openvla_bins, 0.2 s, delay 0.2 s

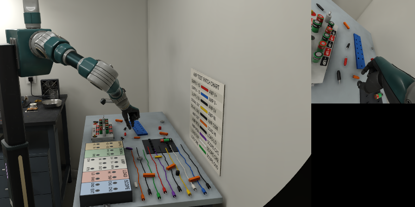R -134 121 1677, 18 96 21, 34 -26 91, 11, tips 15 29 125, 15 66 126, 6 43 74, -10 40 66, -22 40 59. Base. Camera 627, -1 -97 -26

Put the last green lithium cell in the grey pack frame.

147 131 123 128 116 123 28 128 128 128 128 128 128 128 128 128 128 128 128 128 128 128 128 128 128
